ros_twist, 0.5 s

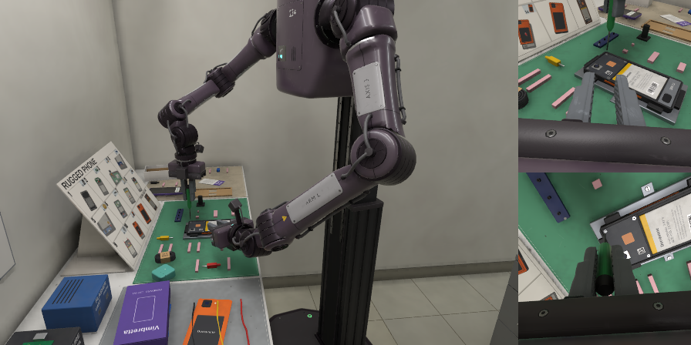R 404 -180 110, 0 0 -100, -84 54 0, 14. L 354 6 90, 31 -93 -21, -95 -31 0, 20. Base. Camera 504 862 562, -30 -89 -34, -95 32 0

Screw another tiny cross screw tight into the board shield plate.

right_twist: {linear: {x: 0.005, y: 0.000, z: 0.001}, angular: {x: 0.00, y: 0.00, z: 1.01}}
right_gripper: {position: 0.000}
left_twist: {linear: {x: 0.000, y: 0.000, z: 0.000}, angular: {x: 0.00, y: 0.00, z: 0.00}}
left_gripper: {position: 0.020}
cmd_vel: {linear: {x: 0.000, y: 0.000}, angular: {z: 0.000}}
